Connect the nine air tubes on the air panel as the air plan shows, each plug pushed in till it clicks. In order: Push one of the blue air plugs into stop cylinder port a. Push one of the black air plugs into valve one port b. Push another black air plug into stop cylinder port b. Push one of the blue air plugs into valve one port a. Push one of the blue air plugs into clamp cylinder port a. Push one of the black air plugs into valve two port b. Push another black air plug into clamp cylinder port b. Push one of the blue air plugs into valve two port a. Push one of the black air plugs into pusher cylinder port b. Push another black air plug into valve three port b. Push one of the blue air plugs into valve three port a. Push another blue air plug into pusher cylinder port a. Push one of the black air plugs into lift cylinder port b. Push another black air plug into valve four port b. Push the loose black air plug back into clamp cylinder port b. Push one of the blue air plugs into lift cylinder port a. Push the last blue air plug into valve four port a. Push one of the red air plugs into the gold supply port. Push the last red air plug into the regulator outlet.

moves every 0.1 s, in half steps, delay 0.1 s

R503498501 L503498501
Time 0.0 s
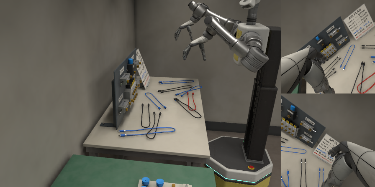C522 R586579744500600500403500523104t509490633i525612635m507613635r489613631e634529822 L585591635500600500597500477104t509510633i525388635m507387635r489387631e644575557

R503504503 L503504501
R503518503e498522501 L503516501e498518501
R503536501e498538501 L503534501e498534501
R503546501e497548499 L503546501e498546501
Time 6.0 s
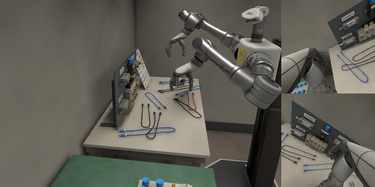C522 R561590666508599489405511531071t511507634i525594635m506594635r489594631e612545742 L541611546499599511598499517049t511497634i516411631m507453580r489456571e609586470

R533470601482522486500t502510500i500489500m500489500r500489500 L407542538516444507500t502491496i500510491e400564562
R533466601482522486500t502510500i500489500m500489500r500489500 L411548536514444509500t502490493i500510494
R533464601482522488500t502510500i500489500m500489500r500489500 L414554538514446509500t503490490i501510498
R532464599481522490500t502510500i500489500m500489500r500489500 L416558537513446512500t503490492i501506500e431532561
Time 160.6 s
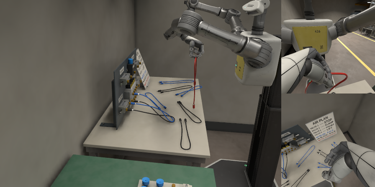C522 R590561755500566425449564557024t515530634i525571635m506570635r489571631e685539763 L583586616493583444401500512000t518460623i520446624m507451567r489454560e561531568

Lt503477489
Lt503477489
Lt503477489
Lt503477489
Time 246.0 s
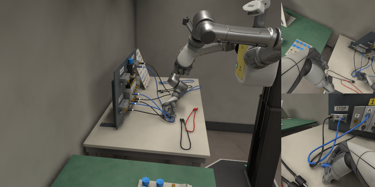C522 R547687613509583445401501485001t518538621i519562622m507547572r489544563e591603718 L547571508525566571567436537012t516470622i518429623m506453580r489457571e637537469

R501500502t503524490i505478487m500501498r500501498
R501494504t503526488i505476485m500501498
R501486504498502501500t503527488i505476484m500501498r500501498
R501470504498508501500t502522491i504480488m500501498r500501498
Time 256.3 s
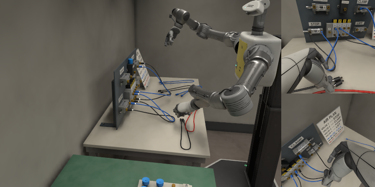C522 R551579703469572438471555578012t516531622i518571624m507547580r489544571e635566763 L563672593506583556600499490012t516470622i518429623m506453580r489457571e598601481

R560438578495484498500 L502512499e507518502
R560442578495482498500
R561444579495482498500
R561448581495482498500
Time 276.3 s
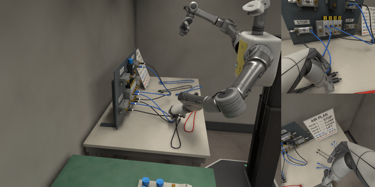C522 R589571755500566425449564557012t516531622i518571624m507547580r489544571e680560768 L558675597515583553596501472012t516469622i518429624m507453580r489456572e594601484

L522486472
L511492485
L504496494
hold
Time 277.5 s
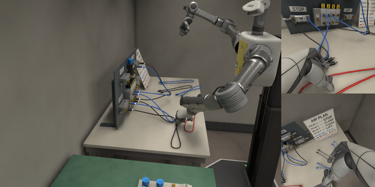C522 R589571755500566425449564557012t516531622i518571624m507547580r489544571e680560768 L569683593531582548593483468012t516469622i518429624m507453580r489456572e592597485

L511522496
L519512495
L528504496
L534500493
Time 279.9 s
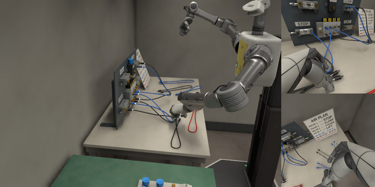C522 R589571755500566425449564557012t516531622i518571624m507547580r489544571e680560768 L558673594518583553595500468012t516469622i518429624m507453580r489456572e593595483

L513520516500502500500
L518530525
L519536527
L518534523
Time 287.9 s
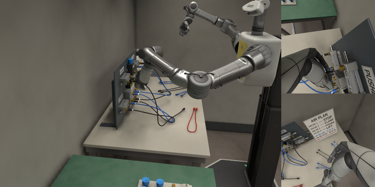C522 R589571755500566425449564557012t516531622i518571624m507547580r489544571e681560768 L491619600462556574512424564002t517464622i520441623m507451566r489453559e566594515

hold
hold
hold
hold
hold
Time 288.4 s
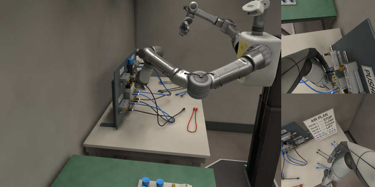C522 R589571755500566425449564557012t516531622i518571624m507547580r489544571e681560768 L491619600462556574512424564002t517464622i520441623m507451567r489453560e566594515

hold
hold
hold
hold
L501500497500498494500
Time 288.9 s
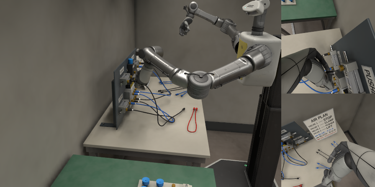C522 R589571755500566425449564557012t516531622i518571624m507547580r489544571e681560768 L491619600462556574512424564002t517464622i520441623m507451567r489453560e566594515

L499500498499494485500
L497500497497492480500
L497500497495490476500
L497500499496492478500
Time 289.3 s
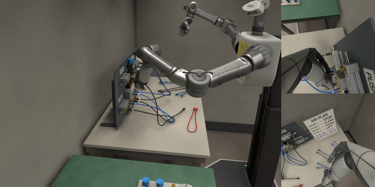C522 R589571755500566425449564557012t516531622i518571624m507547580r489544571e681560768 L491619599466562571499424565002t517464622i520441623m507451567r489453560e563591520

L499500496497494482500t502487496r500501500
Lt502487496
Lt502487495
L501498497t502487495
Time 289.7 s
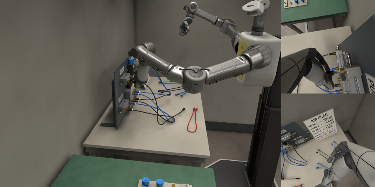C522 R589571755500566425449564557012t516531622i518571624m507547580r489544571e681560768 L490620599470565569491426566002t517464622i520441623m507451567r489454560e561590523

hold
hold
hold
hold
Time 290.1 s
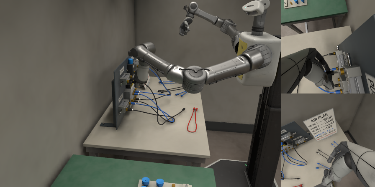C522 R589571755500566425449564557012t516531622i518571624m507547580r489544571e681560768 L490620599470565569491426566002t517464622i520441623m507451567r489454560e561590523

L497498499
L494498500
L492498501
L489498500
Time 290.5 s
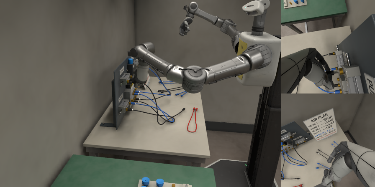C522 R589571755500566425449564557012t516531622i518571624m507547580r489544571e681560768 L489620600470565569491426566002t517464622i520441623m507451567r489454560e561589524

L491498499
L495500498
Lt502486495i502513493
Lt502483494i503516491
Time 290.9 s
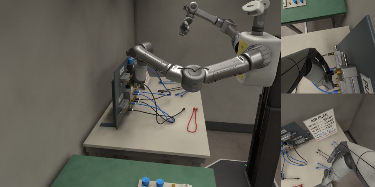C522 R589571755500566425449564557012t516531622i518571624m507547580r489544571e681560768 L488620600470565569491426566002t517464622i520441623m507451567r489454560e560589525

L499498498t503480492i504518489
Lt503477490i505521486
Lt503474488i505523484
Lt504472487i506525483
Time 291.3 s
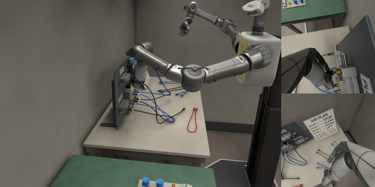C522 R589571755500566425449564557012t516531622i518571624m507547580r489544571e681560768 L487620600470565569491426566001t517464622i519441623m507451567r489454560e560589525

Lt504472487
L499500496t504472487
L496500495t504472487
L492500495t504472487
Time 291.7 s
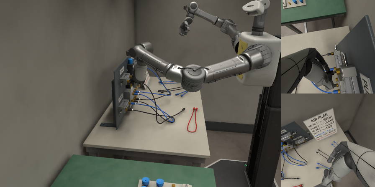C522 R589571755500566425449564557012t516531622i518571624m507547580r489544571e681560768 L487620600470565569491426566001t517464622i519442623m507451567r489454560e560589525

L488500496t504472486
L484500498t504472486e495504519
L482500498t504472487
L481500496t504472487
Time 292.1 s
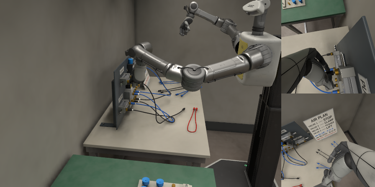C522 R590571755500566425449564557012t516531622i518571624m507547580r489544571e681559768 L486619600470565569491426566001t517464622i519442623m507451567r489454560e560589527

L480500497t503472487
Lt503471486
Lt503471486
Lt503472486
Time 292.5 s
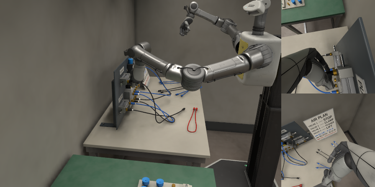C522 R590571755500566425449564557012t516531622i518571624m507547580r489544571e680559768 L485619600470565569491426566001t517464622i519441623m507451567r489454560e559589528

Lt503472486
L489500498t502477490i504520487
L495500498t501491497i502508496
L499498498t500501500i500500501
L502498499i499500500
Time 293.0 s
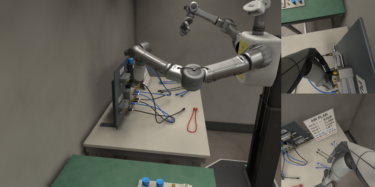C522 R589571755500566425449564557012t516531622i518571624m507547580r489544571e680559768 L485619600470565569491426566002t517464622i520441623m507451567r489454560e560589527

Lt500501500i499500500
L506494498t500501500i500499499
L510490492t500502500i500498499
L514482482t499506500i499492499m500501503r500501503
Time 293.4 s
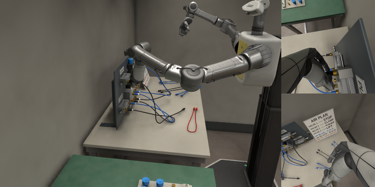C522 R589571755500566425449565557012t516531622i518571624m507547580r489544571e681560768 L485619600469565569491426566006t517466622i519438623m507451567r489454560e560589526

L521476471500502500500t499505500i498489500m500501506r500502506
L529466459498506501500t500502500i499492501m500501506r500503507
L536458448498512501500t500499500m500500507r500502507
L542448437499518503500m500500506r500501505
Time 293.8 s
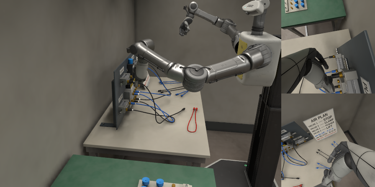C522 R589571755500566425449564557012t516531622i518571624m507547580r489544571e681560768 L491612592472566570494426567014t516470622i518429623m507452574r489457567e563586518

L547442428498522505500m500501506r500500504
L550438425498526505500
L551438422498528505500m500500502
L551438420498528505500
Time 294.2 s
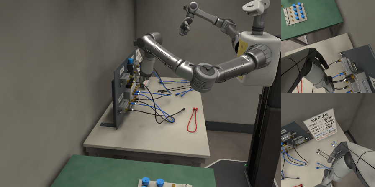C522 R589571755500566425449564557012t516531622i518571624m507547580r489544571e681560768 L501600577481566573509428568012t516470622i518429623m507453580r489457571e570581503

L551438420498528505500
L551438420498528505500e552454435
L552440418498528507500
L554440417498528507500
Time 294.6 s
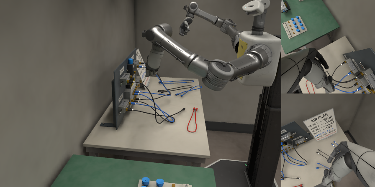C522 R589571755500566425449564557012t516531622i518571624m507547580r489544571e681560768 L512588561492567574526430566012t516470622i518429623m507453580r489457571e582572489

L554444417500528506500
L552444418500528506500
L552446418500528506500
L554448417500528506500
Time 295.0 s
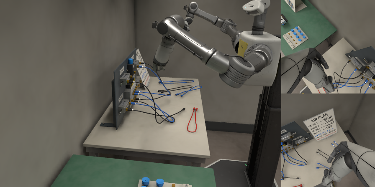C522 R589571755500566425449564557012t516531622i518571624m507547580r489544571e681560768 L523576544503567574542432560012t516469622i518429623m507453580r489457571e595566478

L555452415500528506500
L554456413500528506500
L557462414502528506500
L555478415502528506500
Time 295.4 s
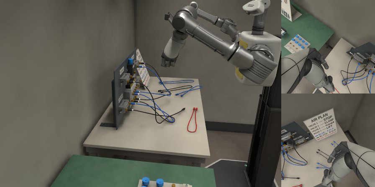C522 R589571755500566425449564557012t516531622i518571624m507547580r489544571e681560768 L535567526514567573557434549012t516469622i518429623m507453580r489457571e612558470

L554494417502526506500e577474477
L547508428501522504500e559496481
L539520444501518504500e533526485
L526528462501512502500e519534488
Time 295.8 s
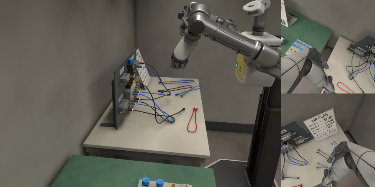C522 R590571755500566425449564557012t516531622i518571624m507547580r489544571e681559768 L544567511523567571567436539012t516469622i518429623m507453580r489457571e625558466

L517526476500506500500e506530493
L509516490e501516497
hold
hold
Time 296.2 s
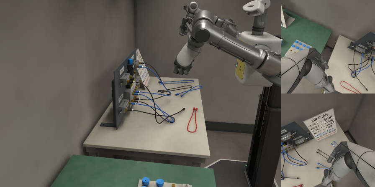C522 R589571755500566425449564557012t516531622i518571624m507547580r489544571e680560768 L546571508525567570568436537012t516469622i518429623m507453580r489457571e626562465

hold
hold
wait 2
L504500500
hold
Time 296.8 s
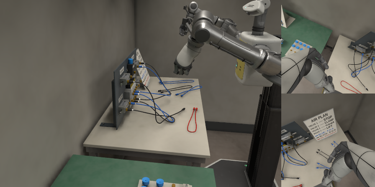C522 R589571755500566425449564557012t516531622i518571624m507547580r489544571e680559768 L546571508525567570567436537012t516469622i518429623m507453580r489457571e626562465

hold
L504498499
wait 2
R501502497497502499500
R497510497493508498500
R492518495487514494500e491520504
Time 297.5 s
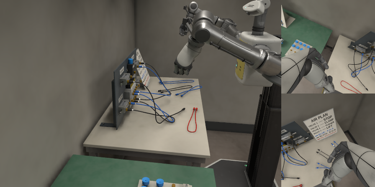C522 R589572754499565424450565557012t516531622i518571624m507547580r489544571e680560768 L546571508525567570567436537012t516469622i518429623m507453580r489457571e626562465

R486526492484518491500e481528505
R478532487479522489500e476532505
R473542480473526485500e476540505
R467548474469532480500e467546504
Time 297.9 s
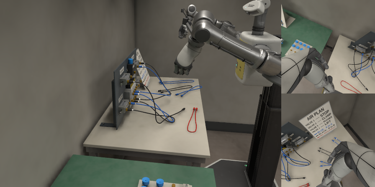C522 R584577752492555417463576553012t516531622i518571624m507547580r489544571e676567769 L546571508525567570567436537012t516469622i518429623m507453580r489457571e626562465

R459554466467534474500e460548502
R454560458464536469500e447556501
R447564445462536463500e441558497
R442568432464536456500
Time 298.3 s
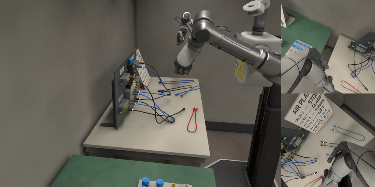C522 R574589744479536409492592538012t516531622i518571624m507547580r489544571e667578770 L546571508525567570567436537012t516469622i518429623m507453580r489457571e626562465

R438570417465536449500
R438570402469536441500
R439570386474534437500e406550474
R445568373480530431500e400536468
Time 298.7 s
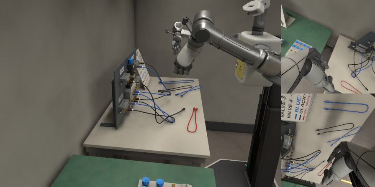C522 R560603725467524409536593511012t516531622i518571624m507547580r489544571e649589766 L546571508525567570567436537012t516469622i518429623m507453580r489457571e626562465

R453564362486528426500e394532459
R462558352496524424500e389526451
R474554345507522422500e385518441
R489548343515520421500e384510433
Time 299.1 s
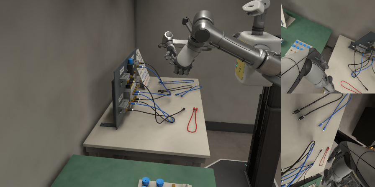C522 R550617696466536413579561494012t516531622i518571624m507547580r489544571e626595756 L546571508525567570567436537012t516469622i518429623m507453580r489457571e626562465

R505544346526518423500e386498426
R519540354536514426500e390486420
R529534364544514431500e397478416
R539528378553514437500e403472411
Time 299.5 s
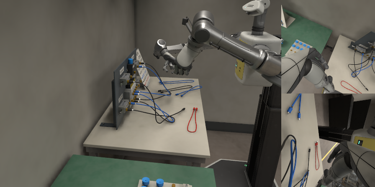C522 R552628664485568428599512490012t516531622i518571624m507547580r489544571e604592740 L546571508525567570567436537012t516469622i518429623m507453580r489457571e626562464

R545524395560514445500e413468409
R551522410565514451500e421464406
R552518424568516459500e433460410
R550514440567516468500e443460413
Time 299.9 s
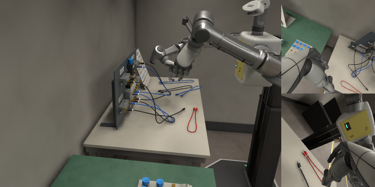C522 R563635644511593466595480477012t516531622i518571624m507547580r489544571e588585721 L546572508525567570567436537012t516469622i518429623m507453580r489457571e626562464

R547510454565516475500e454462419
R542510464564516482500e462462423
R539508472560514488500e467462427
R533504479555514492500e474464433
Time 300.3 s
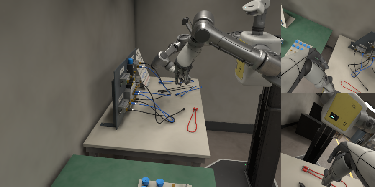C522 R572638636526596510588480456012t516531622i518571624m507547580r489544571e579576705 L546571508525567570567436537012t516469622i518429623m507453580r489457571e626562464

R529502487548512497500e480474443
R522502491540510498500e485478450
R519502495532508499500e488482458
R512498498522508502500 L505498502500502500500
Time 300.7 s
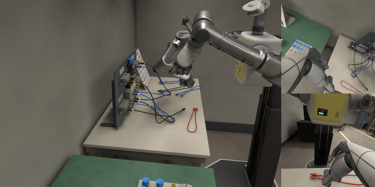C522 R578638634532585541583496444012t516531622i518571624m507547580r489544571e576571695 L546571508525567570567436537012t516469622i518429623m507453580r489457571e626562464

R510500498513504501500
R504500500506502500500
hold
R503498501
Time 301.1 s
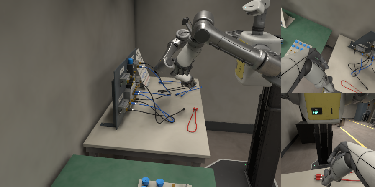C522 R579638634533583546582500442012t516531622i518571624m507547580r489544571e575570693 L546572508526567570568436536012t516469622i518429623m507453580r489457571e626562464

hold
hold
R501504502
R499514503
R495530504
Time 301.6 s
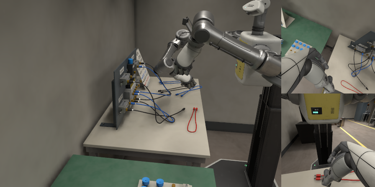C522 R578640634533583546582500442012t516531622i518571624m507547580r489544571e575571693 L546572508526567570568436536012t516469622i518429623m507453580r489457571e626562464

R491544504
R485560506499500503500
R481574507
R479582506
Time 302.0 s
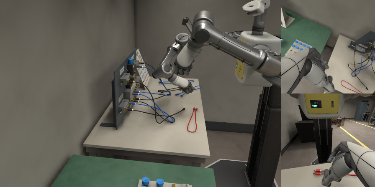C522 R575652635533583546582500442012t516531622i518571624m507547580r489544571e575579690 L546572508526567570568436536012t516469622i518429623m507453580r489457571e626562464

R479584506
R482576505
R484566504
R489548504
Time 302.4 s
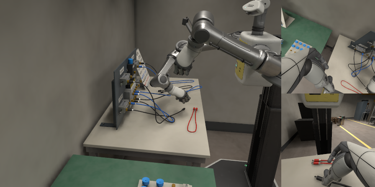C522 R570668635533583546582499442012t516531622i518571624m507547580r489544571e576590684 L546572508526567570568436536012t516469622i518429623m507453580r489457571e626562464

R493532505
R497516503
R501506502
hold
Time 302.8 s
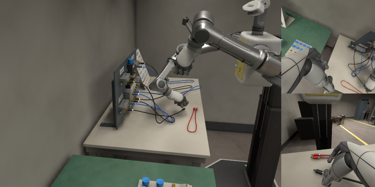C522 R569673636532583545582500442012t516531622i518571624m507547580r489544571e577593682 L546572508526567570568436536012t516469622i518429623m507453580r489457571e626562464

hold
R503500503
R508510510
R514522518
R519532527500502500500
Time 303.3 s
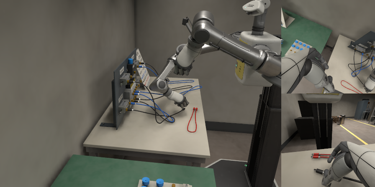C522 R571677638532583546582500442012t516531622i518571624m507547580r489544571e577595684 L546572508526566570568436536012t516469622i518429623m507453580r489457571e626562464

R522538528
R519536523
R512528515
R507522508
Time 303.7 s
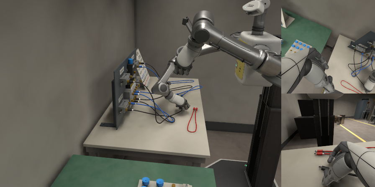C522 R573683642533583545581500442012t516531622i518571624m507547580r489544571e579599687 L546571508526567570568436536012t516469622i518429623m507453580r489457571e626562464

R506520504
R504516505
R503512503
R503508503
